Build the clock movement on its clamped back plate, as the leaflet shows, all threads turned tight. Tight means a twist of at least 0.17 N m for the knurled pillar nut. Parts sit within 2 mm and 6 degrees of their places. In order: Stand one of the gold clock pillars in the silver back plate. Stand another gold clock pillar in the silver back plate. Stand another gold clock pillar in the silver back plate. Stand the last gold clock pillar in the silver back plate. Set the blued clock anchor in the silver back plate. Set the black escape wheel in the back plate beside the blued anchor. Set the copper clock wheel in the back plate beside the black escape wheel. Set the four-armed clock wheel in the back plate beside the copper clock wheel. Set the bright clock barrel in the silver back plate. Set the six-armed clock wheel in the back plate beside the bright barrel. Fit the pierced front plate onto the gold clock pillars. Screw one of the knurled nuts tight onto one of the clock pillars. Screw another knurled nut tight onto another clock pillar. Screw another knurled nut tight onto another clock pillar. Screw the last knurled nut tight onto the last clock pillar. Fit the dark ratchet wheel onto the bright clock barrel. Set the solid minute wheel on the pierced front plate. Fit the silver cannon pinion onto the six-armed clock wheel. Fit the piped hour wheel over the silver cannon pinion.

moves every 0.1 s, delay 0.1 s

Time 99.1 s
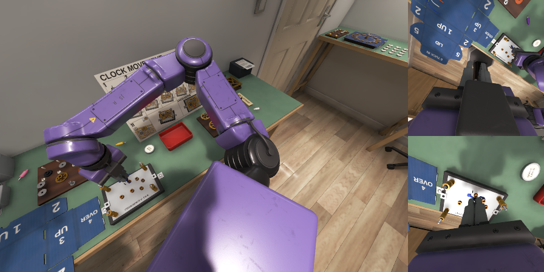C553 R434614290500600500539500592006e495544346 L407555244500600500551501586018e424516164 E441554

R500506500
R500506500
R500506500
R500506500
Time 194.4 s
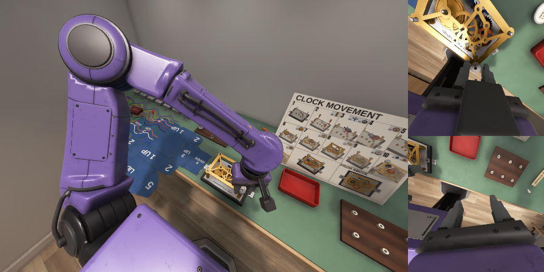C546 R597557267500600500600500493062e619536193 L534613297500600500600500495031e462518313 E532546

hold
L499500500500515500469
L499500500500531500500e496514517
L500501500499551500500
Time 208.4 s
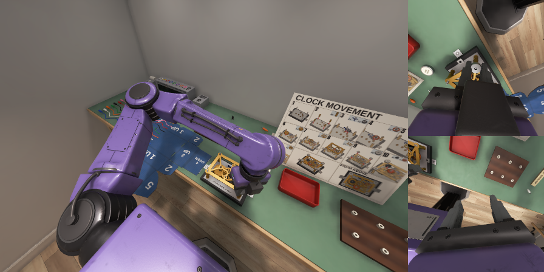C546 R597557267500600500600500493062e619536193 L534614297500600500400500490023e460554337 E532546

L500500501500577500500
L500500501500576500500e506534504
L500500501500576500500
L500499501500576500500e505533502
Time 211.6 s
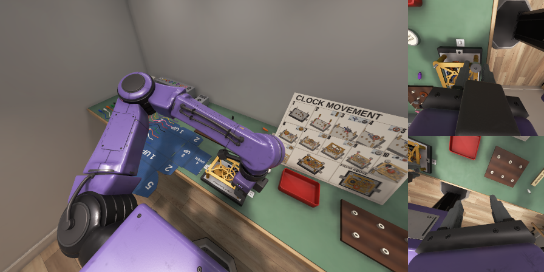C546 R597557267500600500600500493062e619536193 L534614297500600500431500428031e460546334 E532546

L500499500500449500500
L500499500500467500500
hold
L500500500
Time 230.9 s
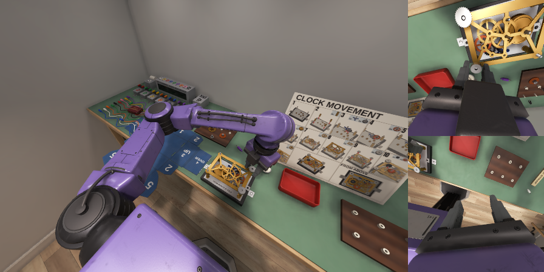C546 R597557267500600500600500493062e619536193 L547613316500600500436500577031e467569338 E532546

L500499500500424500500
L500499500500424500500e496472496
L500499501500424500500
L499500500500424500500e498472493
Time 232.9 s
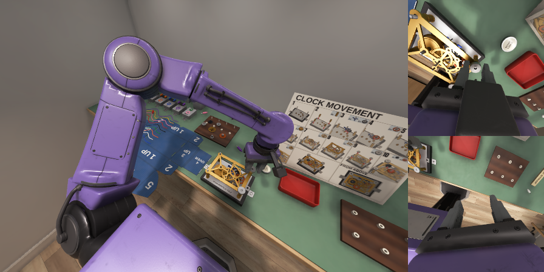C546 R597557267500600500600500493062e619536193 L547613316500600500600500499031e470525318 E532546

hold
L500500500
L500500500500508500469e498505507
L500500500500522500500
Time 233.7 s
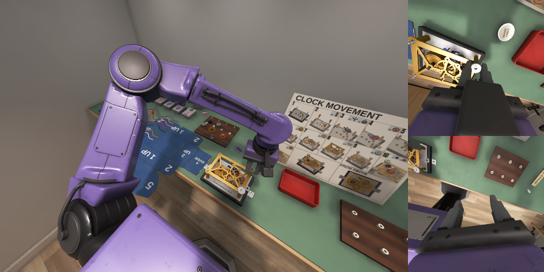C546 R597557267500600500600500493062e619536193 L547613316500600500589500454023e468529322 E532546

L499500500499576500500
L499500500500576500500e495532520
L499500500500576500500
L499500500499576500500e497533517
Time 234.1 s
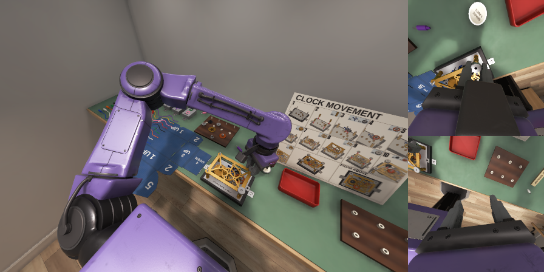C546 R597557267500600500600500493062e619536193 L547613316500600500533500406023e466539329 E532546

L499500500499576500500
L499500500499576500500e498532513
L499500500499576500500
L499500500500576500500e501530509
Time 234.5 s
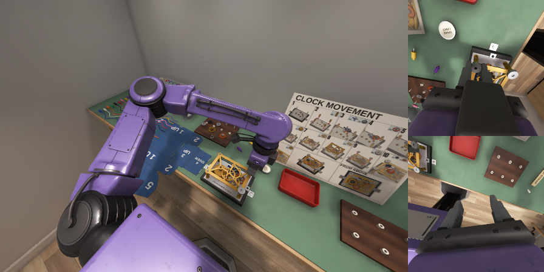C546 R597557267500600500600500493062e619536193 L547613316500600500440500420023e465549334 E532546

L500500500500576500500
L500500500500577500500e502531507
L500500500500577500500
L500500500500576500500e502532505
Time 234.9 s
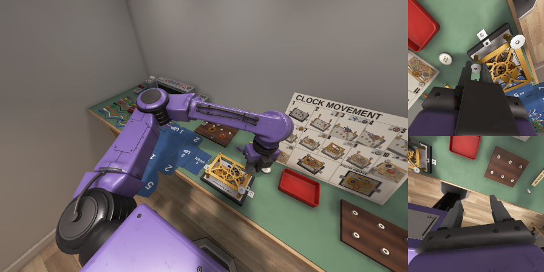C546 R597557267500600500600500493062e619536193 L547613316500600500400500496023e466558337 E532546

L500500500500576500500
L500500500500576500500e505532502
L500500500500576500500
L500500500500576500500
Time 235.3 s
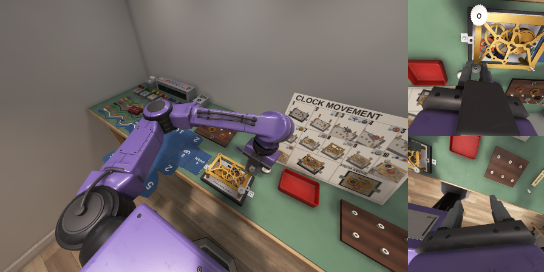C546 R597557267500600500600500493062e619536193 L547614316500600500433499574023e467569339 E532546

L499500500500576500500e506531498
L499500500500577500500
L499500500500577500500
L499500500499576500500e506531495
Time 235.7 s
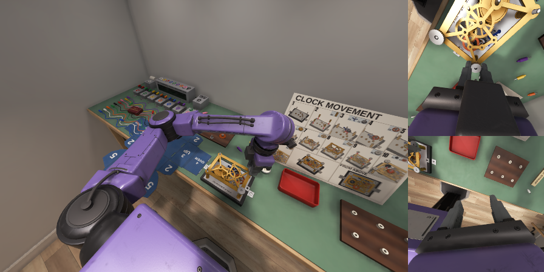C546 R597558267500600500600500493062e619536193 L547614316500600501515499599023e468579338 E532546

L499500500499571500500
L500500500499562500500
L500500500500537500510
L500500500500504500508
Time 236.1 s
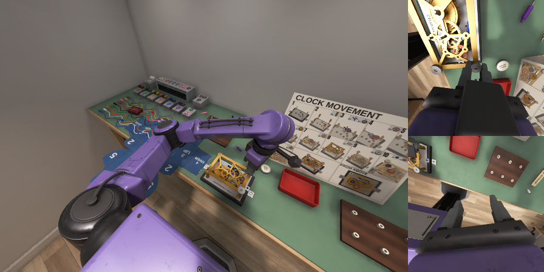C546 R597557267500600500600500493062e619536193 L547613316500600500576500565023e471587337 E532546

L500500500500471500500e496490503
L500501499500446500500
L500500499500432500500e494477505
L499500500500426500500
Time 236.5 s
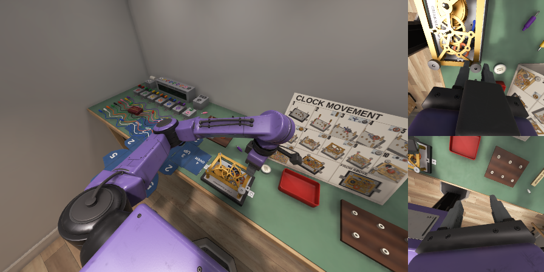C546 R597557267500600500600500493062e619536193 L547614316500600500558500582031e471586337 E532546

L499499500500425500500
L500500500500424499500e493470504
L500500500500424499500
L500500500500424499500e496473500
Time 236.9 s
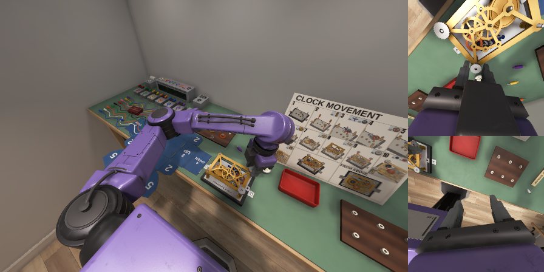C546 R597557267500600500600500493062e620536193 L547614316500600501475499597031e468576338 E532546

L500499500500424500500
L500499500500424500500e497472498
L500499500500424500500
L499500500500424500500e498472496
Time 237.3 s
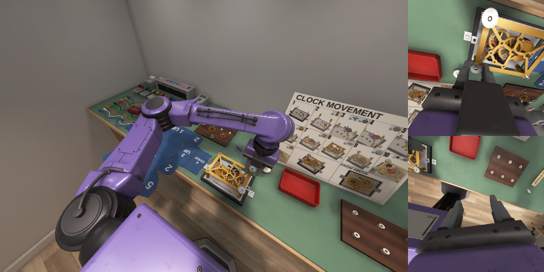C546 R597557267500600500600500493062e619536193 L547613316500600500415500553031e467566338 E532546

L499500500500424500500
L500499500500424500500e498473494
L500499500500424500500
L500500500500424500500e499473492
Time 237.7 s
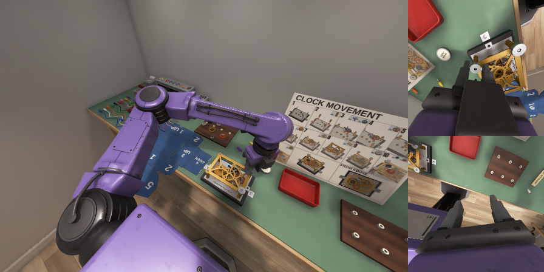C546 R597557267500600500600500493062e619536193 L547614316500600500409500458031e466556337 E532546

L500500500500424500500
L500500500500424500500e500472489
L500499500500424500500
L500499500500424500500e501472486
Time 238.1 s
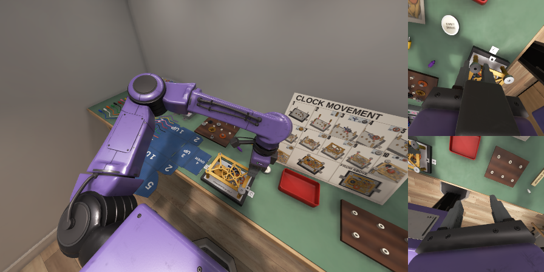C546 R597557267500600500600500493062e619536193 L547614316500600500474500403031e466546333 E532546

L500499500500424500500
L500500500500424500500e503472483
L500500501500423500500
L500500500500423500500e505472479
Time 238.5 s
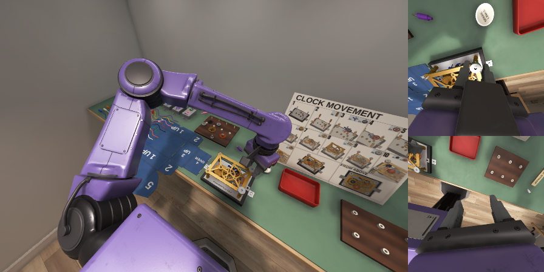C546 R597557267500600500600500493062e619536193 L547614316500600500558500418031e467536328 E532546

L500499500500429500500
L500499500500439500500e505478481
L500499500500455500500
L500500500500474500500
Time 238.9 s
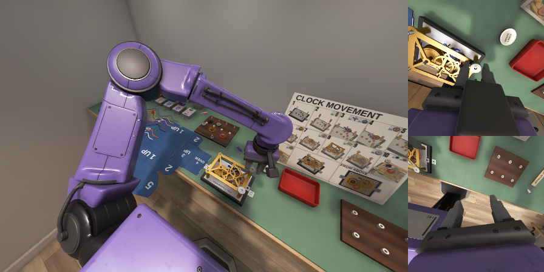C546 R597557267500600500600500493062e619536193 L547613316500600500597500477031e469527321 E532546

hold
hold
hold
hold
L499500500500515500469
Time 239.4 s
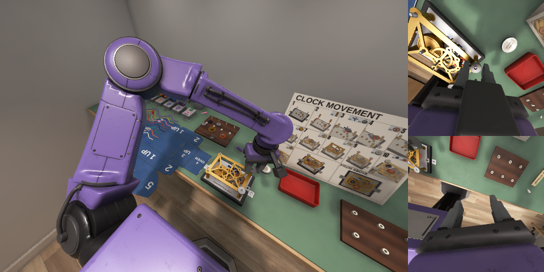C546 R597557267500600500600500493062e619536193 L547614316500600500600500499031e470525319 E532546

L499500500500531499500e494512513
L499500500500551499500
L499500500500564499500e491526523
L499500500500572499500
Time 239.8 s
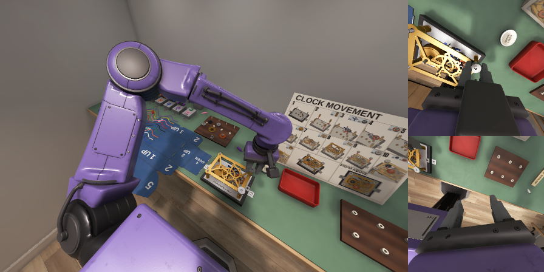C546 R597557267500600500600500493062e619536193 L547614316500600500596500471023e469528322 E532546

L499500500500575499500e492533524
L499500500500576500500
L499500501500576500500e495533520
L499500501500576500500
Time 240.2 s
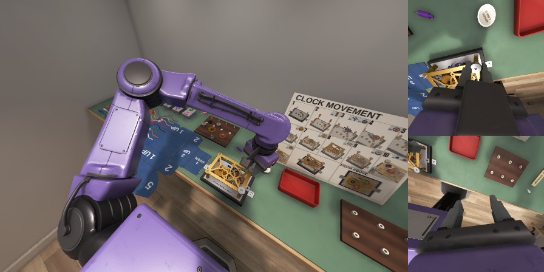C546 R597557267500600500600500493062e619536193 L547614316500600500552500415023e466538329 E532546

L499500501500576500500e497532515
L499500501499576500500
L499500501499573500500e499530511
L499500501500560500500
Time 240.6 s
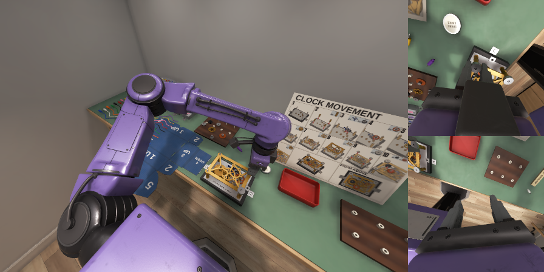C546 R597557267500600500600500493062e619536193 L547614316500600500457500410023e465548334 E532546

L499500501500544500500
L499500501500532500500e500513504
L499499501500527500500
L499499501500526500500
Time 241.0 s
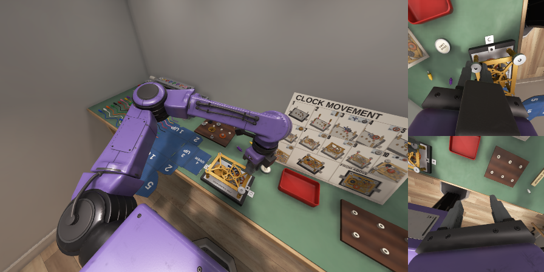C546 R597557267500600500600500493062e619536193 L547614316500600499414500449023e465554336 E532546

L499499501500528500500
L500499501500541500500e500517504
L500499501500557500500
L500499501500569500500e504527504
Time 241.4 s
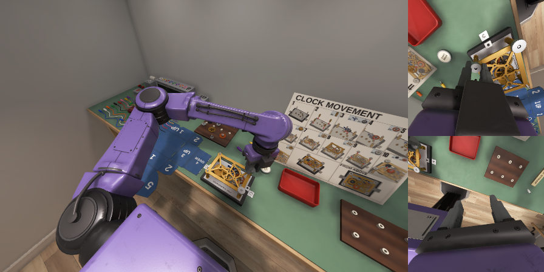C546 R597557267500600500600500493062e619536193 L547614316500600499402499481023e465558337 E532546

L500499500500574500500
L500499500500576499500e505529502
L500499500500576499500
Re500499500 L500499500500576499500e505532500
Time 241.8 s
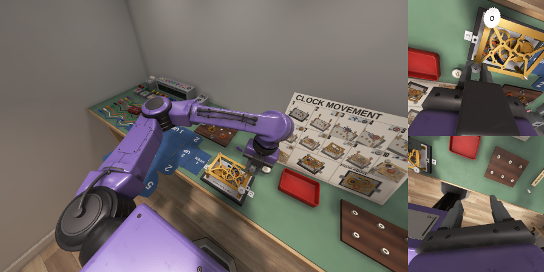C546 R597557267500600500600500493062e619536193 L547614316499600500419499559023e467567338 E532546

L500499500500576499500
L500499500500576499500e505533498
L500499500500576500500
L500499500500577500500e508531495
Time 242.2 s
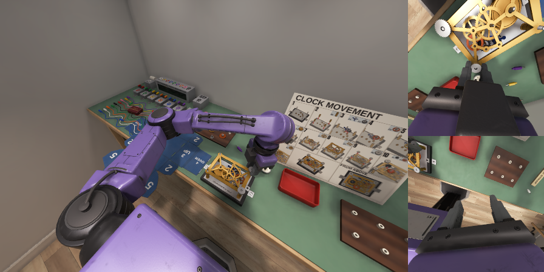C546 R597557267500600500600500493062e619536193 L547614316499600500493500600023e468577338 E532546

L499499500500575500500
L499499500499567500500
L499499500499552500510
L499499500500521500508
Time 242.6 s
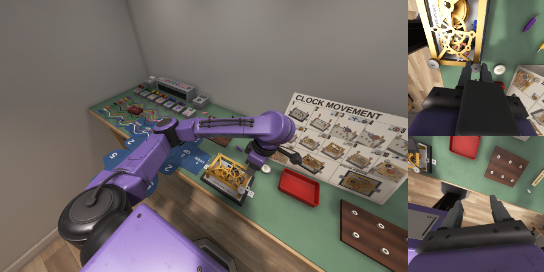C546 R597557267500600500600500493062e619536193 L547614316499600501571500571023e471586337 E532546

L500499500500488500500e499497501
L500500499500457500500
L500500499500438500500e494479505
L500500499500428500500
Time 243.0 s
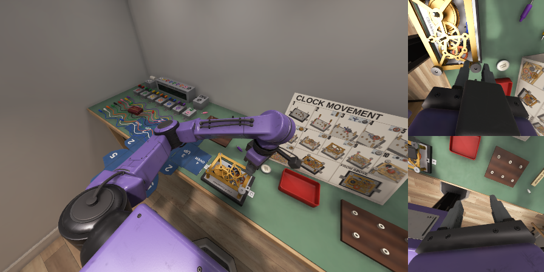C546 R597557267500600500600500493062e619536193 L547613316500600501573500569031e471587337 E532546

L499500500500425500500e494472504
L500500500500424499500
Re500499500 L500500500500424499500e493471502
L500500500500424500500
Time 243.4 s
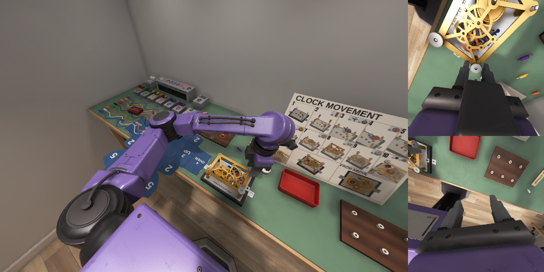C546 R597558267500600500600500493062e620536193 L547614316499600500498500600031e469578338 E532546

L500499500500424500500e495471500
L500499500500424500500
L499499500500423500500e495473498
L499500501500423500500
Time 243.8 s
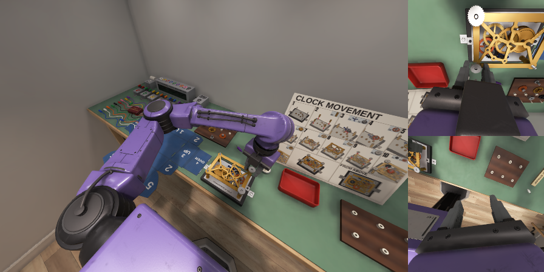C546 R597557267500600500600500493062e619536193 L547614316499600500422499562031e467567338 E532546

L500499500500424500500e496473496
L500500500500424500500
L500500500500424500500e499472493
L500500500500424500500
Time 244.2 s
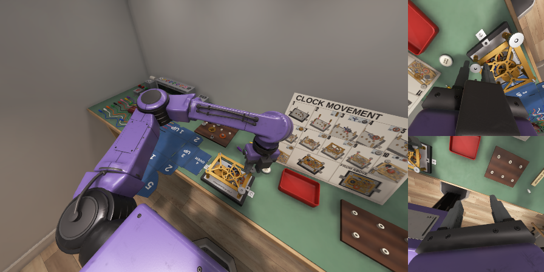C546 R597557267500600500600500493062e619536193 L547614316500600500401500490031e466558337 E532546

L500499500500424500500e499472491
L500499500500424500500
L500499500500424500500e500473489
L500499500500424500500
